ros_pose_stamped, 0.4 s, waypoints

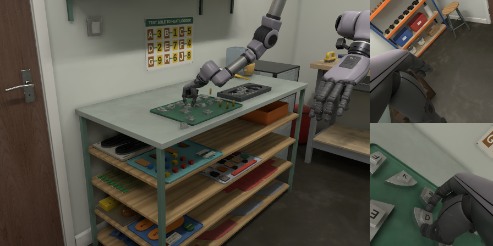R 397 -485 879, 3 -5 -100, 22 -97 6, 11, tips 15 28 124, 22 64 125, 5 43 69, -11 40 61, -27 38 55. L 593 425 1133, 0 0 -100, -100 0 0, 96, tips 15 12 123, 26 -105 124, 5 -106 125, -16 -106 122, -40 -102 103. Base. Camera 1327 884 1389, -52 -78 -35, -84 55 1
right_pose: {position: {x: 0.3971, y: -0.4854, z: 0.8792}, orientation: {x: 0.994, y: 0.109, z: 0.010, w: 0.027}}
right_gripper: {position: 0.0108}
right_thumb: {thumb_x: 0.0149, thumb_y: 0.0280, thumb_z: 0.1239}
right_index: {index_x: 0.0220, index_y: 0.0640, index_z: 0.1254}
right_middle: {middle_x: 0.0050, middle_y: 0.0435, middle_z: 0.0694}
right_ring: {ring_x: -0.0114, ring_y: 0.0402, ring_z: 0.0613}
right_little: {little_x: -0.0272, little_y: 0.0379, little_z: 0.0555}
left_pose: {position: {x: 0.5927, y: 0.4246, z: 1.1328}, orientation: {x: -0.707, y: 0.707, z: 0.000, w: 0.000}}
left_gripper: {position: 0.0960}
left_thumb: {thumb_x: 0.0150, thumb_y: 0.0120, thumb_z: 0.1231}
left_index: {index_x: 0.0259, index_y: -0.1054, index_z: 0.1244}
left_middle: {middle_x: 0.0050, middle_y: -0.1062, middle_z: 0.1253}
left_ring: {ring_x: -0.0161, ring_y: -0.1063, ring_z: 0.1217}
left_little: {little_x: -0.0397, little_y: -0.1020, little_z: 0.1032}
base: {forward: 0.0000, left: 0.0000, turn_left: 0.000}

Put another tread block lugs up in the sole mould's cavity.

right_pose: {position: {x: 0.3967, y: -0.4855, z: 0.8927}, orientation: {x: 0.994, y: 0.109, z: 0.010, w: 0.028}}
right_gripper: {position: 0.0000}
right_thumb: {thumb_x: 0.0157, thumb_y: 0.0350, thumb_z: 0.1222}
right_index: {index_x: 0.0210, index_y: 0.0560, index_z: 0.1230}
right_middle: {middle_x: 0.0050, middle_y: 0.0435, middle_z: 0.0650}
right_ring: {ring_x: -0.0114, ring_y: 0.0407, ring_z: 0.0581}
right_little: {little_x: -0.0272, little_y: 0.0383, little_z: 0.0532}
left_pose: {position: {x: 0.5925, y: 0.4247, z: 1.1329}, orientation: {x: -0.707, y: 0.707, z: 0.000, w: 0.000}}
